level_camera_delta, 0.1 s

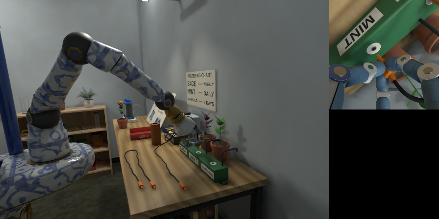R 124 286 763, 51 80 32, 60 -59 53, 6, tips 0 -7 143, 12 4 145, -12 5 145. Base. Camera 384, -1 17 99, 100 5 0

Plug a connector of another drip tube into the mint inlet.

R501508500501500498494t500507496i475494484m522493487 B500500500
